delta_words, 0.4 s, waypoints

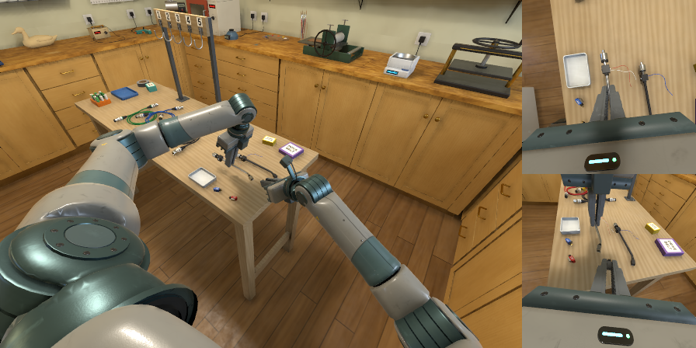R 18 558 569, -42 57 70, 86 0 52, 11. L -120 556 678, -25 95 21, 63 -1 78, 6. Camera 1422, 0 67 74, 100 0 0

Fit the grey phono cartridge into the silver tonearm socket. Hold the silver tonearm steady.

R left 18 up 5 near 18 tipaway 0 close 11 L right 12 up 1 near 11 ccw 1 close 6
